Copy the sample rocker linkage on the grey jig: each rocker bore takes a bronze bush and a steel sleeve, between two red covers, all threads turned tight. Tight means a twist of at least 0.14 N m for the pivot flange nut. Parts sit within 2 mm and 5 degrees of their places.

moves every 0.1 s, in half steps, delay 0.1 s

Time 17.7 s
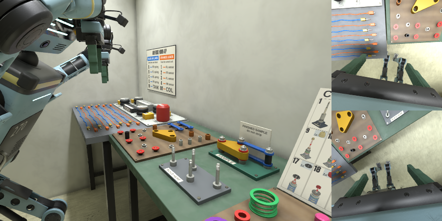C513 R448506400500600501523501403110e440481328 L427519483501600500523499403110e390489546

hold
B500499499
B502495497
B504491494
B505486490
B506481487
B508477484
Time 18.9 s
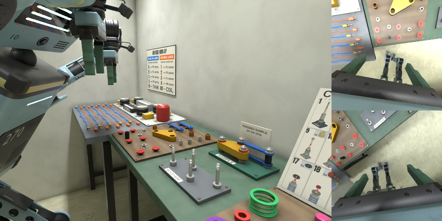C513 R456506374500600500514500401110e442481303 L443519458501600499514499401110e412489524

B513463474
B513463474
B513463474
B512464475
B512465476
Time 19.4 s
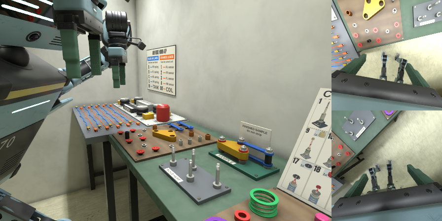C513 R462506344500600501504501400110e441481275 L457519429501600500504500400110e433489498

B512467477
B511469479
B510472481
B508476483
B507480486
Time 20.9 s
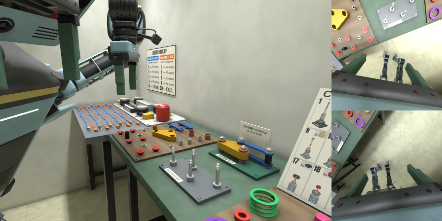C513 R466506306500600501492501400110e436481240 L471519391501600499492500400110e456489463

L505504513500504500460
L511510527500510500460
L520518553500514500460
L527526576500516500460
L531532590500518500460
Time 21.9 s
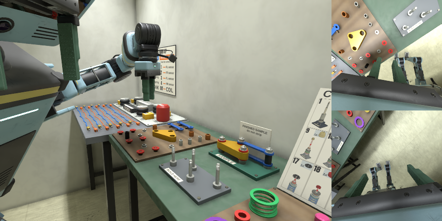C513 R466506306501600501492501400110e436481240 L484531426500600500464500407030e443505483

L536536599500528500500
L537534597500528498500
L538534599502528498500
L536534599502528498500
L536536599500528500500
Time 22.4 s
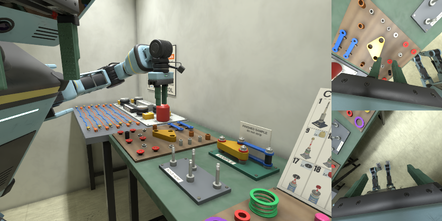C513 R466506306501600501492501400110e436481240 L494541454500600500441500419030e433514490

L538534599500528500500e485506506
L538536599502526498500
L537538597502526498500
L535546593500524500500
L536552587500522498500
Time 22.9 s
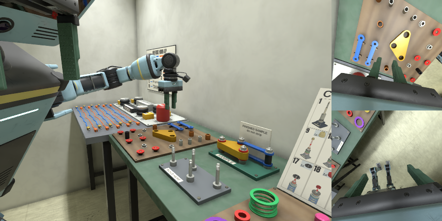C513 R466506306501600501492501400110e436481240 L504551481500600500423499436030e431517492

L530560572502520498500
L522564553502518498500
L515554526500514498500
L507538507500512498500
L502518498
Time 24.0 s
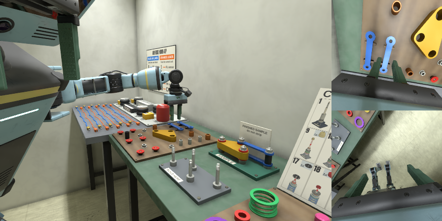C513 R466506306500600501492501400110e436481240 L510568496500600500413500451030e433521491

L498532500
L498540502
L500534502e496500502
L500522500
L500510498
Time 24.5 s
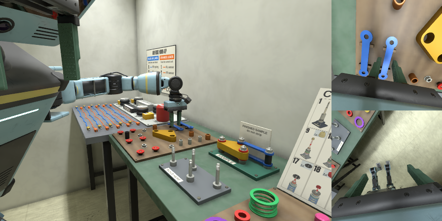C513 R466506306500600500492501400110e436481240 L510577496500600500413500451030e433523492

L500508500
hold
hold
L500500498500500500470
hold
L500500500
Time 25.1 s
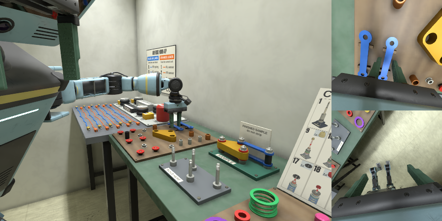C513 R466506306500600501492501400110e436481240 L510578496500600500413500451030e433523492

hold
hold
hold
L500488500
L500470498
L503446492
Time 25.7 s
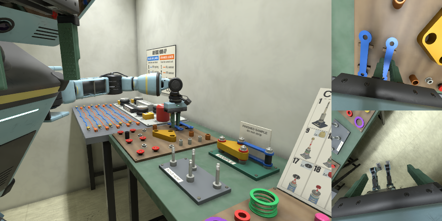C513 R466506306500600500492501400110e436481240 L510577496500600500413500451017e433523492

L504430480
L505432456
L510444435
L513466413
L514484399500500500500
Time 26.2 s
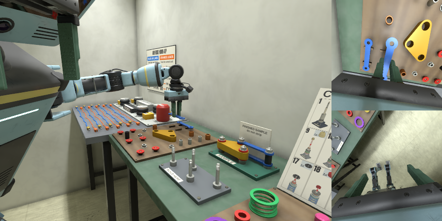C513 R466506306500600500492500400110e436481240 L511561487501600500413501451017e435519490

L515496393e528492483
L515500393e535490478
L515500393e537492474
L515500393e546494467
L517500393e547494463
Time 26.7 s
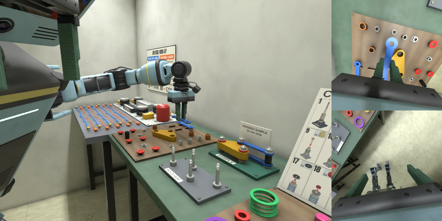C513 R466506306500600500492500400110e437481240 L515559459501600500413501451017e443517485

L517502393e545496461
L515500393e548492455
L515500393
L515498393
L515500393
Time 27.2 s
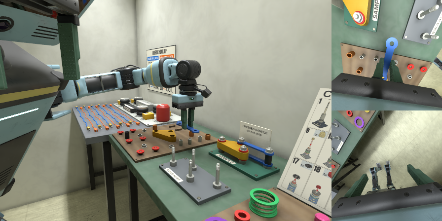C513 R466506306501600500492500400110e436481240 L519559429500600500413501451017e457515473

L515500395
L515500395e542492433
L517500393e541488424
L517500393
L514500401
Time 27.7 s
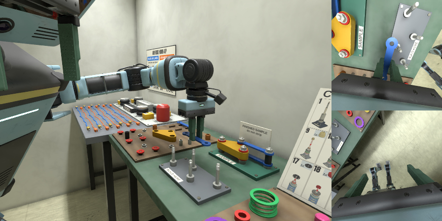C513 R466506306500600500492500400110e437481240 L523559400500600500413500451017e470514454

L510502415
L507506438
L506508465
L504504486
hold
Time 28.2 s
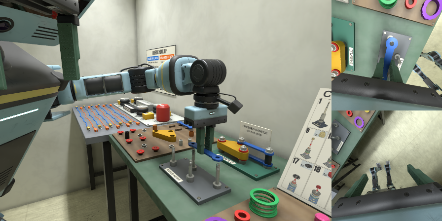C513 R466506306500600500492501400110e436481240 L526560380500600500413500451017e476515437

L500500500
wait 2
L500504500
L502508502
L502510502
L500508500
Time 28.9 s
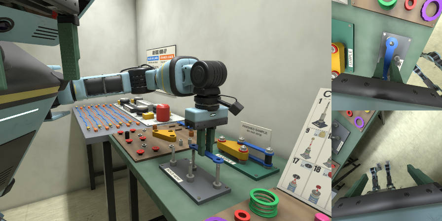C513 R466506306500600501492501400110e436481240 L526561379500600500413500451017e476515437

L500510500
L500516500
L500524500e497506506
L500532500e500506502
L500536500
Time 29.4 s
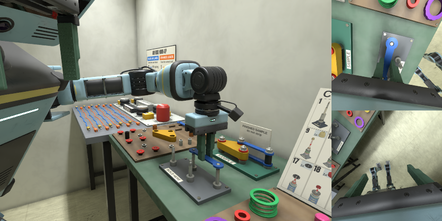C513 R466506306500600500492501400110e436481240 L526566379500600500413500451017e476517437

L498540500
L500538500
L500534500
L500524500
L500514500
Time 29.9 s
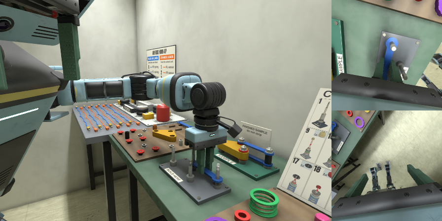C513 R466506306500600500492501400110e436481240 L527576379500600500413500451017e476521438

hold
hold
hold
L500500500500500500510
L500500500500500500509
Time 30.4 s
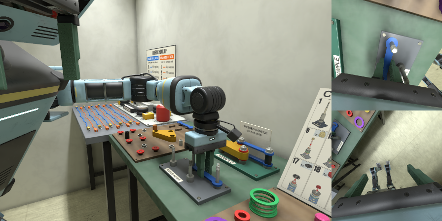C513 R466506306500600501492501400110e436481240 L527577379500600500413500451017e476522438

hold
hold
L500494500
L500482500
L500462500
L500440500
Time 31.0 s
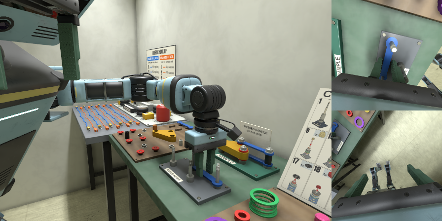C513 R466506306500600500492501400110e436481240 L527576379500600500413500451026e476522438

L500434502500498500500
L498444504500492500500
L486460516500480500514e491474521
L469474537500462500500
L453486557500448500500
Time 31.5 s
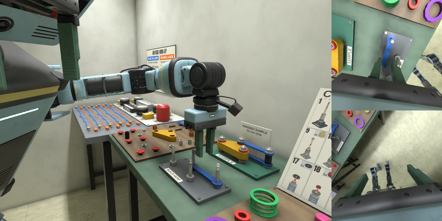C513 R466506306500600501492501400110e436481240 L525561381501600500417500445033e475515440

L443494574500436500500
L436500579500430502500e454500593
L434500581500424502500e449498588
L434500581500420502500e441500588
L434500583500420500500e438500581
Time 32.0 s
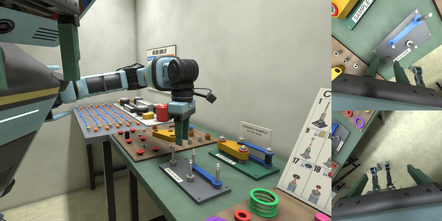C513 R466506306500600501492501400110e437482240 L510559400501600500463500407040e465514462

L434506581500424502500e432506578
L434512579500428502500
L441522569500436502500
L455538555500446502500
L472542535500462502500
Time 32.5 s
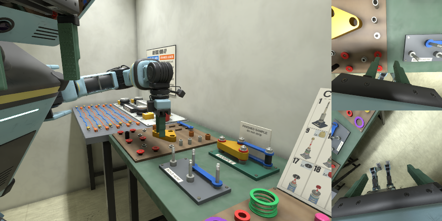C513 R466506306500600501492501400110e436481240 L492562421501600499531499405040e446516483

L486536516502480500500
L497522506502492500500
hold
hold
hold
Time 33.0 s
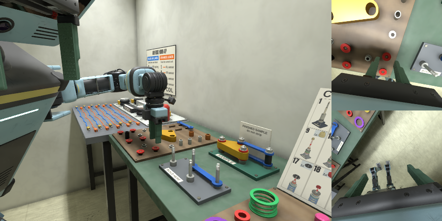C513 R466506306500600501492501400110e436481240 L488570426500600500549500413040e441519487

L500508500
L502518502
L502526502
L500528500
L498524500
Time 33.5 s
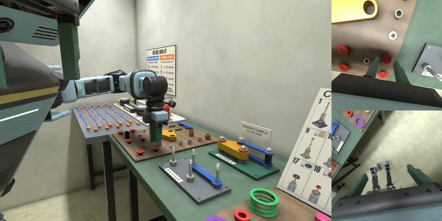C513 R466506306500600500492501400110e436481240 L489574427500600500549500413040e441521487

L500518500
L500514500
L500508500
hold
hold
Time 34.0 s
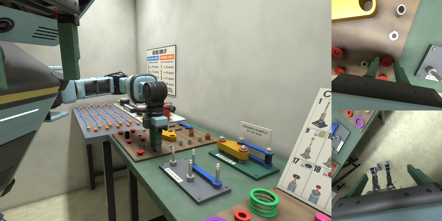C513 R466506306500600500492501400110e436481240 L489578427500600500549500413040e441522487

L500500500500500500460
hold
hold
hold
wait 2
L500488500
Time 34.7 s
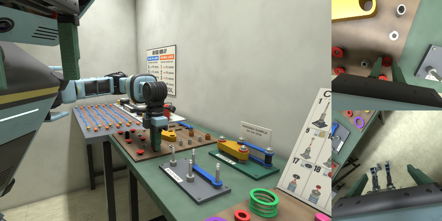C513 R466506306500600500492501400110e436481240 L489578427500600500549500413028e441522487

L502472498e502484498
L507448493e509476493
L514432484e518474488
L530436465
L549450447500500500500
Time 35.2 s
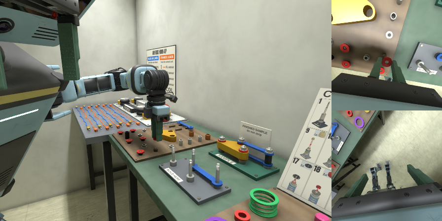C513 R466506306500600500492500400110e437482240 L491566424500600500549500413028e443518485

L561470431
L568488422
L570498420
L572500420e562486417
L565502427
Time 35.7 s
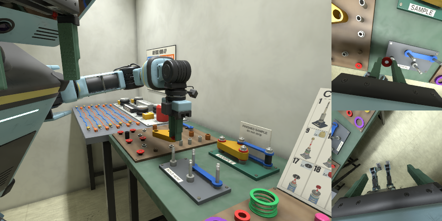C513 R466506306500600500492500400110e437482240 L508560404499600500548500413028e461514468

L558504435
L542508455
L523510475
L509508489
hold
